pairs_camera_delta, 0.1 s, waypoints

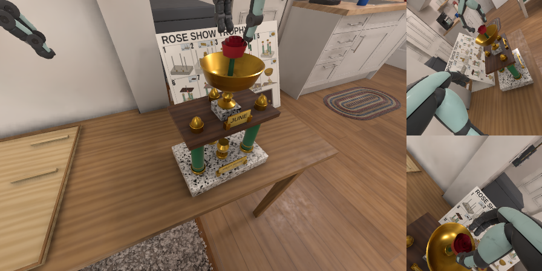R 46 -151 209, 0 70 72, -44 -64 62, 41, tips 13 12 105, 20 66 105, 5 66 105. L -210 -50 134, 3 68 73, -55 62 -56, 81, tips 12 25 95, 18 -103 96, 4 -103 97. Base. Head 0 21. Camera 374, 0 -68 -73

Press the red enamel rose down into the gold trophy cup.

R: position x=+0 y=+0 z=+0 rotation rx=+0.6 ry=+0.3 rz=-0.3 grip=-21 thumb thumb_x=+0 thumb_y=+12 thumb_z=+0 index index_x=+0 index_y=-12 index_z=+0 middle middle_x=+0 middle_y=-12 middle_z=+0 | L: position x=+0 y=-1 z=+0 rotation rx=+0.4 ry=-0.2 rz=+0.3 thumb thumb_x=+0 thumb_y=+0 thumb_z=+0 index index_x=+0 index_y=+0 index_z=+0 middle middle_x=+0 middle_y=+0 middle_z=+0 | base forward=+0 left=+0 turn_left=+0.0 | head pan=+0.5 tilt=+0.5
